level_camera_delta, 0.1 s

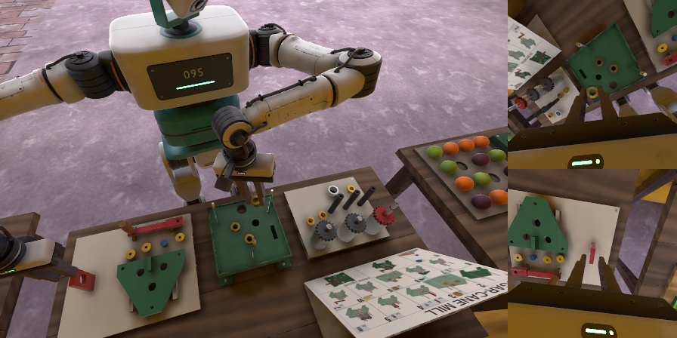R -479 641 121, 0 100 0, -97 0 -25, 30. L 14 544 291, 19 98 -5, -97 19 17, 27. Base. Camera 760, 1 81 59, 100 -2 0

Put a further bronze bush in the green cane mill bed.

R500500500500500500500 L500554499500506500473 B500500500
